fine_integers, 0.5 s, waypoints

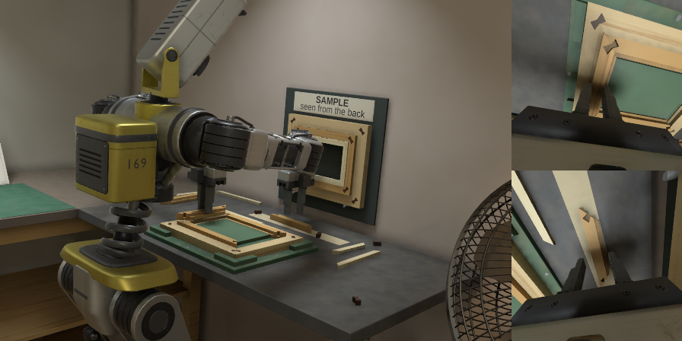R 551 23 911, 0 0 -100, 100 -4 0, 43. L 284 112 931, 0 0 -100, 1 -100 0, 20. Base. Camera -720 -1091 1339, 69 70 -19, 72 -69 7
55103,2319,91085,-22689,-21718,-19,4273,28388,11213,93123,31411,153,15,1970,0,0,0

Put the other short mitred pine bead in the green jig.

55092,2326,88452,-22627,-21788,-35,273,28393,10821,91676,31404,156,25,0,11,0,1
